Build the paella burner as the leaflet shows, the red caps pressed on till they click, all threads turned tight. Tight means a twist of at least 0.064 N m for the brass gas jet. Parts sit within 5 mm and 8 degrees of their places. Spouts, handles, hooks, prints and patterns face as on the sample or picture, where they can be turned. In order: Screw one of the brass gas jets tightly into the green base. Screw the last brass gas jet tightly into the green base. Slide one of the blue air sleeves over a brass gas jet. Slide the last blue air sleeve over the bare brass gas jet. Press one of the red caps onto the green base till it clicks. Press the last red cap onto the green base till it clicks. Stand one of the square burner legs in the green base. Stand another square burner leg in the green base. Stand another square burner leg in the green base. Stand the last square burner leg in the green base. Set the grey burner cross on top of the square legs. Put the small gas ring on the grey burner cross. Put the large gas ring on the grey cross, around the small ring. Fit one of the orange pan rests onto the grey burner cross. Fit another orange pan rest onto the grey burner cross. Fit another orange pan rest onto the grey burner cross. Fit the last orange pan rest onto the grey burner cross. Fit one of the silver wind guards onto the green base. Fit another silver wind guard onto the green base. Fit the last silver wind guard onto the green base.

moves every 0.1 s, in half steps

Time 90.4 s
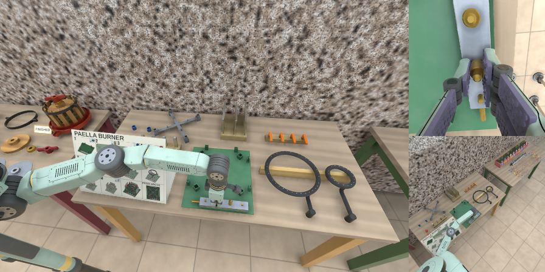C546 R510685335500600501479501402013e421627345

R500498498500612500500
R500500498500612500500
R499500496500612500500
R499500496500614500500
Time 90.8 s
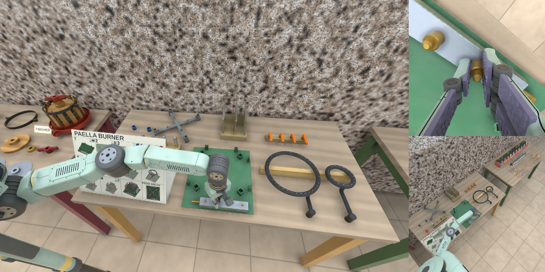C546 R510685335500600500409501459013e420628346

R499500496500612500500
R500498498500614500500
R500498498500616502500
R500500498500614500500
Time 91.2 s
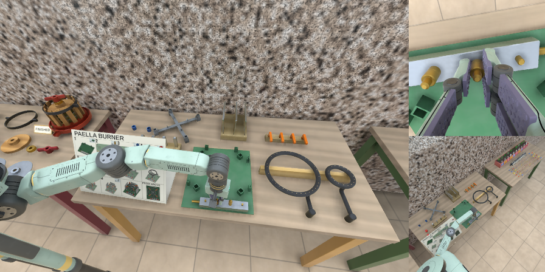C546 R510685335500600500408500539013e421628345

R500500498500614500500
R500500498500606500500
R500500498500584500500
R500500500500556500500
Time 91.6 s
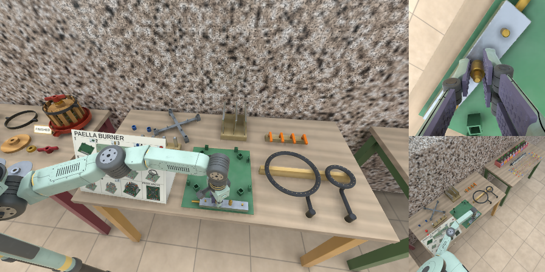C546 R510685335500600500453500588014e421629346

R500500500502528500500
R500500500500510500500
hold
hold
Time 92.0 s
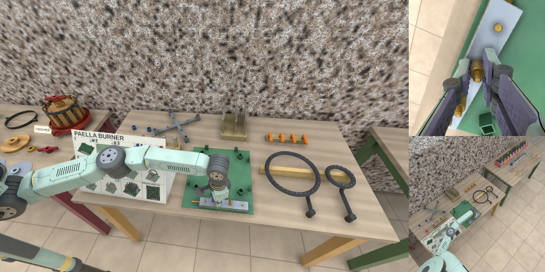C546 R510685335500600500470500595014e421629345

R500500500500514500500
R500500500500526500500
R500500500500522500500
hold
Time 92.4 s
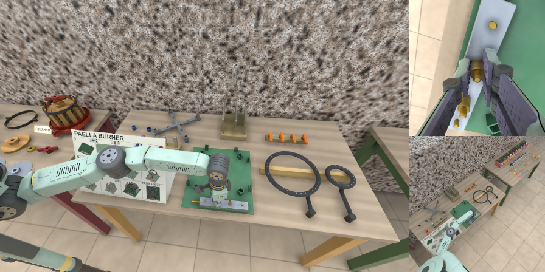C546 R510685335500600500482500598014e421629345

hold
R500500498500514500500
R500500498500526500500
R500500500500520500500
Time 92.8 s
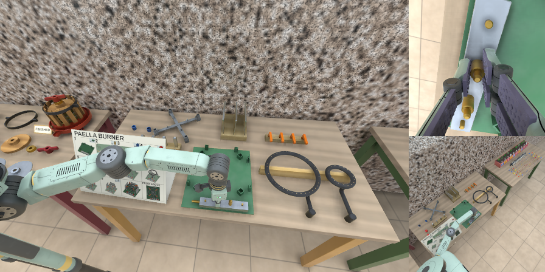C546 R510685335500600500492500600014e421629345

R500500500500508500500
hold
hold
R500498500500502500510
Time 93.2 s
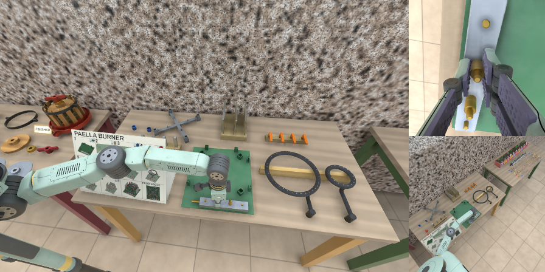C546 R510685335500600500495500600013e421629345

hold
R500500500500500500500
R500500500
hold
hold
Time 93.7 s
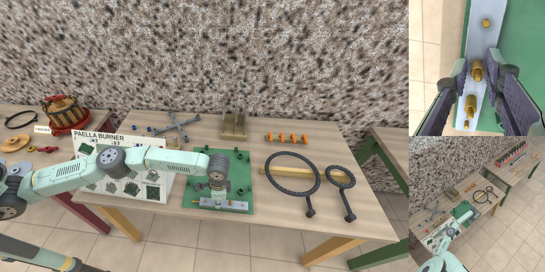C546 R510684335500600500495500600023e421629345

R500494500
R500484500
R500470500
R500456500
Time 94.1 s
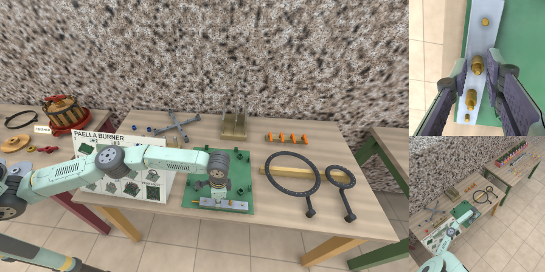C546 R510680335500600500495500600023e421627344

R493450507500496500500
R483450521500488500500
R465450541500478500519e469462565
R450450560500470500500
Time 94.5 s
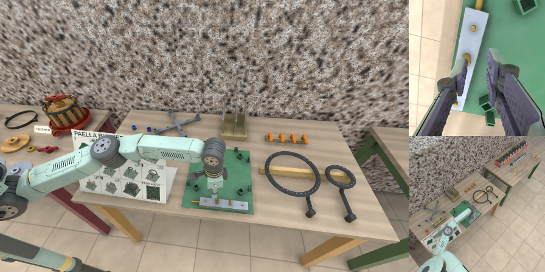C546 R505669341501600500484500599025e417621351

R440452573500466500500
R434452580500466500500
R434452578498466502500
R434450578498464502500
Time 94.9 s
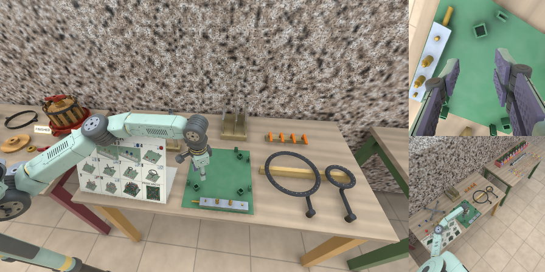C546 R494660355501600500463500593042e405613369

R434452578498464502500
R432450580500464500500
R434452578500466500500
R434456578500466502500
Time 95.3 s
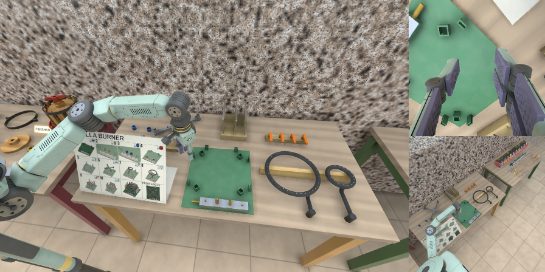C546 R479650371501600500440501580042e391606382

R434464580498464502500
R431472584498464502500
R429482583500464502500
R427492585500464502500e428484532
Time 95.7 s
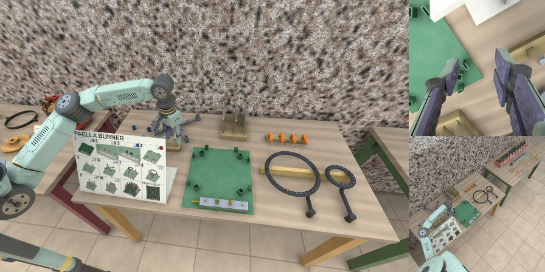C546 R463643391500600500419500559042e376602390

R429504585500466500500
R429514587500464500500
R433528582500464500500
R434540578500466502500
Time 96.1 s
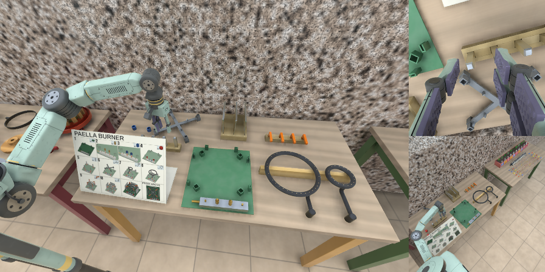C546 R448647409501600500407501536042e361602397

R436550576500464502500
R438556575500464500500
R438560573500464500500
R438560573500464500500
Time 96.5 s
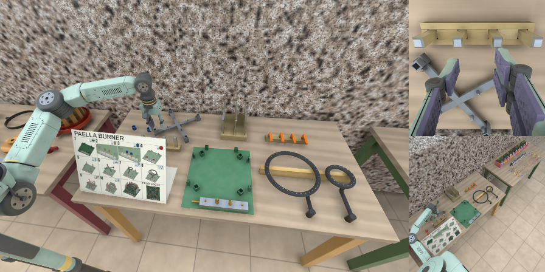C546 R435659425500600500400500510042e349606402

R439560571500466500500
R440562573500466500500
R440562573500466500500
R439560571500466500500
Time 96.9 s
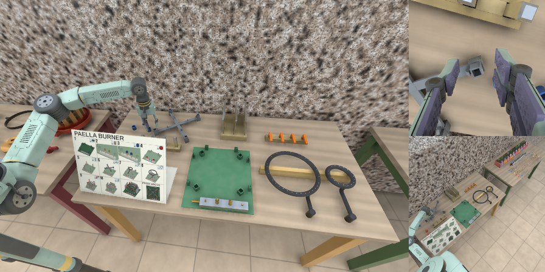C546 R422672440500600500401500485042e339612405

R443556569502466500500
R452548559502472502500
R465534541500480502500
R476522528500486500500
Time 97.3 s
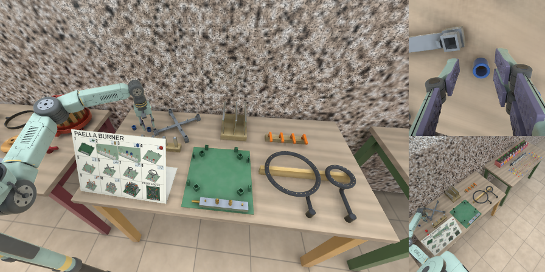C546 R413681451500600500406500467042e334618406

R486512516500492500500
R495504507
hold
R500500500502500500500
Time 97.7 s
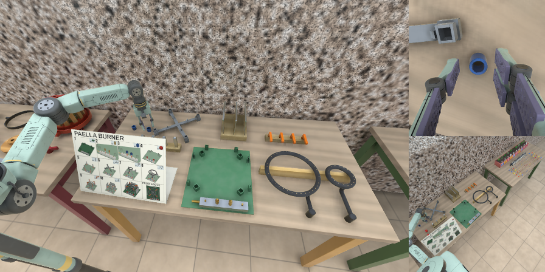C546 R411682452500600500407500464042e334619407

R500500500
hold
R498504502
R493510509
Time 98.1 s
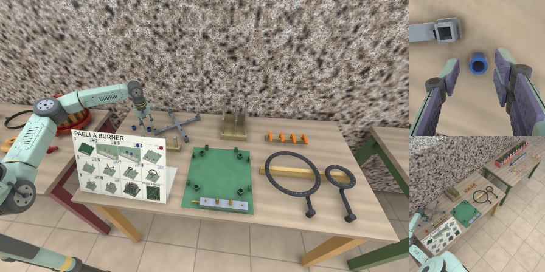C546 R411683453500600500407500464042e333619407

R492522513
R493536511
R499538504498500500460
R500528502500500500460
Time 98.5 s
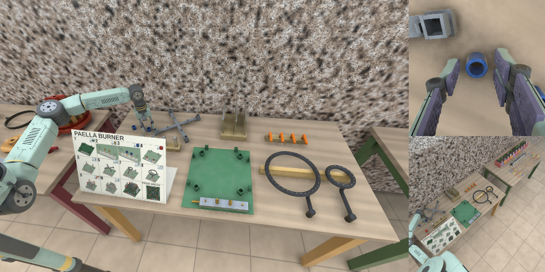C546 R410690455500600499407500464039e333622407

R500516500500500500460
R500506500500500500464
hold
R500500500
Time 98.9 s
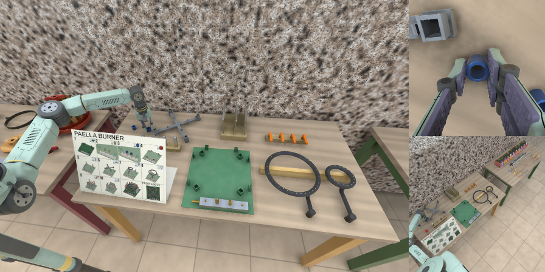C546 R410691455500600500407500464024e333623407

hold
hold
hold
R500486500
R502468500e503478495
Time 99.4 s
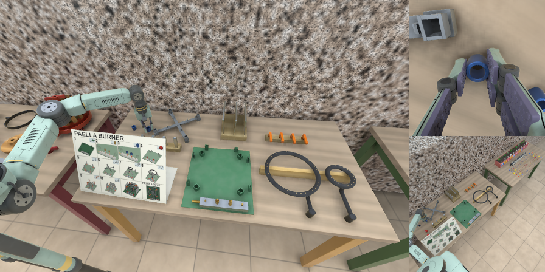C546 R410690455500600500407500464023e333623407

R507442495500494500500
R518422487500488500500
R541420472500482500500
R563432457500480500500
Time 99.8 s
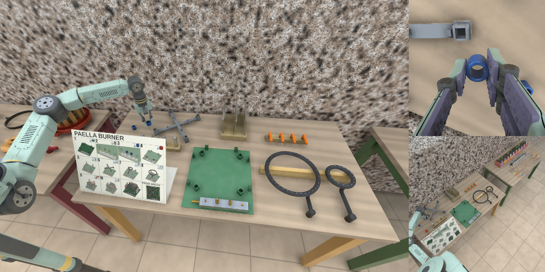C546 R416674450500600500411500455023e336615406

R581450446500478500500
R589464441500478500500
R592470439500478500500
R589470441500478500500
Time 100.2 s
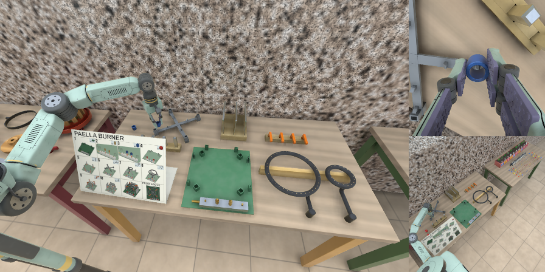C546 R435666438500600500419500441023e350610403

R588468439500478500500
R588470439500480500500
R590474435500480500500
R585478432500478500500
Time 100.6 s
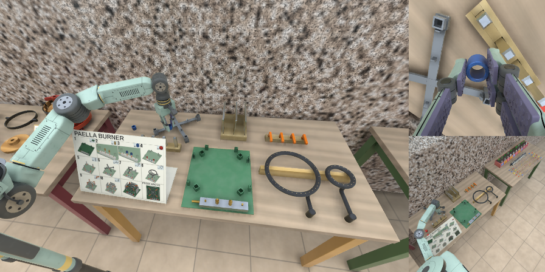C546 R454660424499600500429499429023e367608397

R583484426502478498500
R578490421500478498500
R571496415500478500500
R566500410500478500500
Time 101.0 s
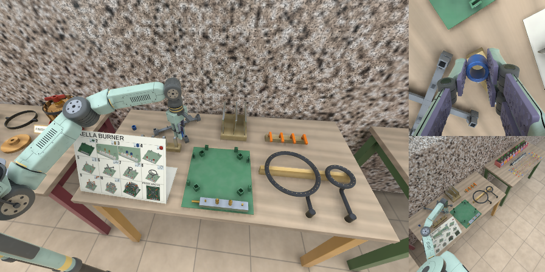C546 R470658407500600500442500418023e380608390

R561502403500478500500
R555506399500478498500e541488464
R548508396500478498500e538490466
R544508397500478500500
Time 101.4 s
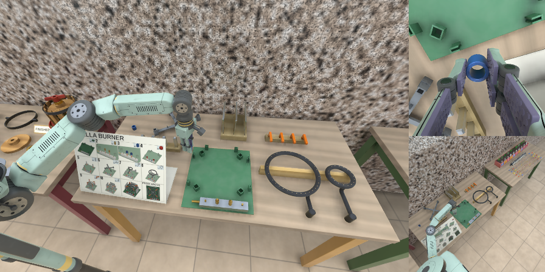C546 R480659389500600500454500411023e390606382

R542510395500478500500
R540510394500478500500
R540508395500478498500
R540508395500478498500
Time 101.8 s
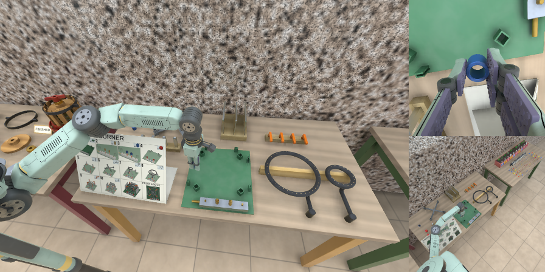C546 R490661363500600500472500404023e399606374

R537508404500480500500
R533508417498482500500
R524506440498488500500
R513504464500492500500
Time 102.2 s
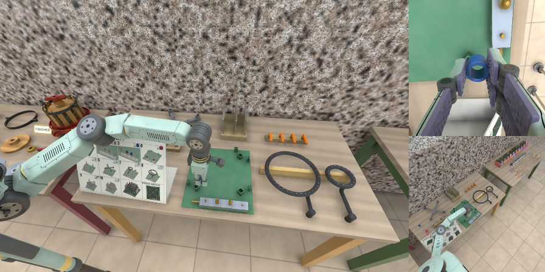C546 R496663348499600500482500402023e407608364

R506502485
hold
R500500500
hold
hold
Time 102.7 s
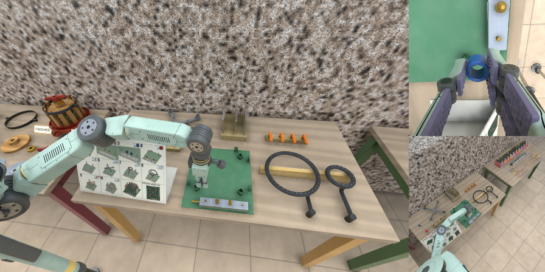C546 R496663346500600500484500401023e407608363

B498495500
B494487500
B490477500
B488470500
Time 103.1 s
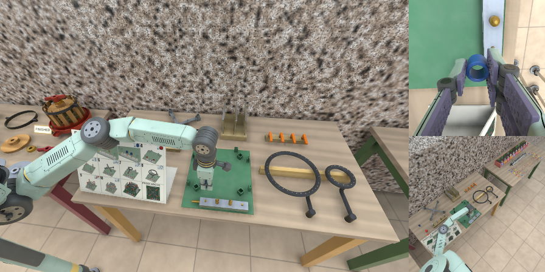C546 R500663344500600500483500401023e412608360

B486465500
B485464499
B485466499
B488471500
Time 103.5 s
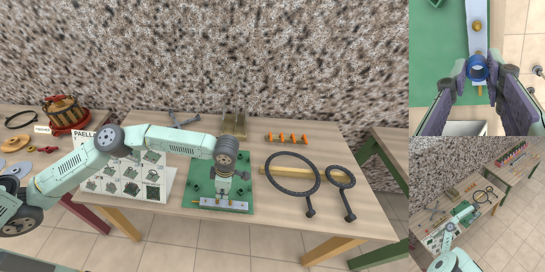C546 R516663334499600500483500401023e426608351

B491478500
B495487500
hold
R498498500500500498500
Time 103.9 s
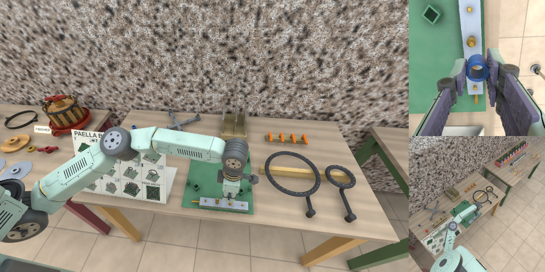C546 R521663331499600500483500401023e432608348

hold
hold
hold
hold
hold
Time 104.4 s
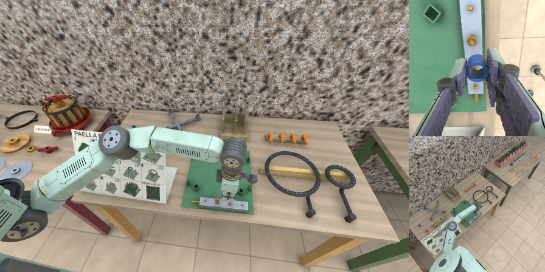C546 R520663332500600500483500401023e432608349

R504510501
R511520505
R517536508
R519542509500498500500
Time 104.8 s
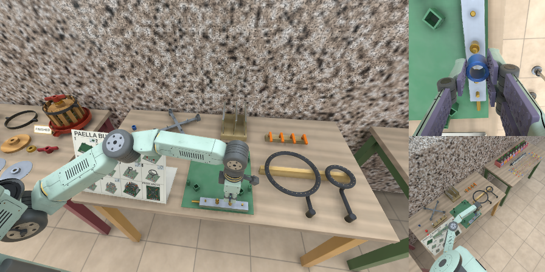C546 R523668333500600500483500401023e433611348

R513538506
R506524503
R500512502
hold
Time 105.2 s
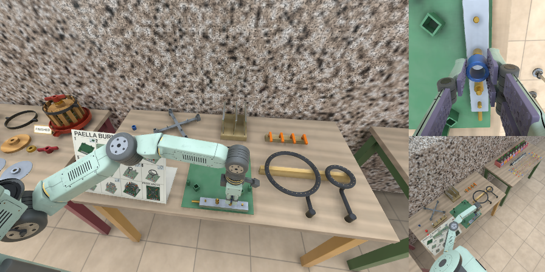C546 R524673334500600500484500401023e435614347

R500500500
hold
hold
R500508498
R500516498
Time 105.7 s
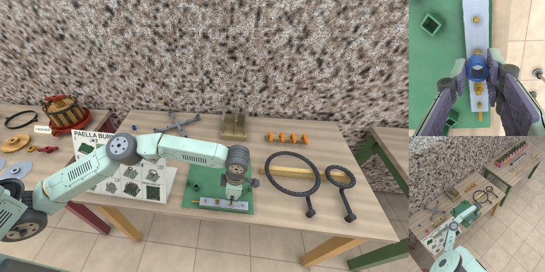C546 R524673333500600500484500401023e435614347

R500522500
R500526500
R500530500
R500530500
